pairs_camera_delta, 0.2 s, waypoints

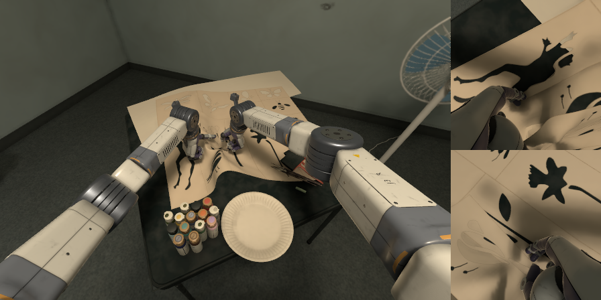R -16 -26 859, -73 44 53, 66 22 72, 39, tips 21 44 80, 21 102 125, 4 93 125, -10 40 66, -22 39 60. L -86 -14 838, 59 13 79, 64 -67 -37, 96, tips 15 12 123, 25 -109 123, 7 -106 125, -10 -40 66, -21 -39 60. Base. Head -5 48. Camera 665, 0 -67 -74

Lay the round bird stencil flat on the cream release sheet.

R: position x=-14 y=+13 z=+6 rotation rx=-2.3 ry=-3.0 rz=+1.2 grip=-7 thumb thumb_x=+0 thumb_y=+0 thumb_z=+1 index index_x=-1 index_y=-11 index_z=+2 middle middle_x=+0 middle_y=+0 middle_z=+0 ring ring_x=+0 ring_y=+0 ring_z=+1 little little_x=+0 little_y=+0 little_z=+0 | L: position x=+9 y=+4 z=+11 rotation rx=+0.3 ry=+2.6 rz=-1.4 grip=-8 thumb thumb_x=+0 thumb_y=+0 thumb_z=+0 index index_x=-3 index_y=+17 index_z=+5 middle middle_x=-1 middle_y=-1 middle_z=+0 ring ring_x=+0 ring_y=+0 ring_z=+0 little little_x=+0 little_y=+0 little_z=+0 | base forward=+0 left=+0 turn_left=+0.0
